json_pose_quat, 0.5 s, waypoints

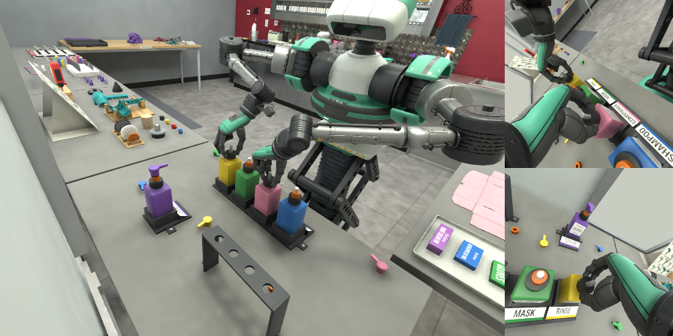R 430 -175 153, 0 1 -100, 92 -40 0, 27, tips 14 25 124, 25 67 126, 6 67 125, -10 42 56, -22 42 51. L 436 15 153, 0 0 -100, 26 97 0, 27, tips 15 -25 124, 24 -66 125, 6 -68 125, -10 -43 56, -22 -42 51. Base. Camera 901 392 561, -61 -59 -53, -73 68 8
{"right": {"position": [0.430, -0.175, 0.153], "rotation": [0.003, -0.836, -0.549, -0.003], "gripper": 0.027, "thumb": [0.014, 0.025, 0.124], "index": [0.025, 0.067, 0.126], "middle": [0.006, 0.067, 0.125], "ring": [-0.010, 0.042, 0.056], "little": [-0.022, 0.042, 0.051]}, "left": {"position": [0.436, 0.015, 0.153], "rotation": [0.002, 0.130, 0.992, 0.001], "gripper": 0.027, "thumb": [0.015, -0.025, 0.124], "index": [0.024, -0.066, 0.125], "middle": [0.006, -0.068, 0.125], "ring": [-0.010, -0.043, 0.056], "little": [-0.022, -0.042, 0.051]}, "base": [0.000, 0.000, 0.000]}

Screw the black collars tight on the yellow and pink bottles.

{"right": {"position": [0.431, -0.175, 0.152], "rotation": [0.003, -0.996, -0.094, 0.000], "gripper": 0.013, "thumb": [0.018, 0.046, 0.118], "index": [0.023, 0.054, 0.122], "middle": [0.006, 0.059, 0.121], "ring": [-0.011, 0.042, 0.057], "little": [-0.021, 0.042, 0.050]}, "left": {"position": [0.437, 0.014, 0.152], "rotation": [-0.006, 0.578, 0.816, 0.000], "gripper": 0.012, "thumb": [0.015, -0.046, 0.117], "index": [0.023, -0.055, 0.122], "middle": [0.006, -0.058, 0.122], "little": [-0.021, -0.041, 0.051]}}
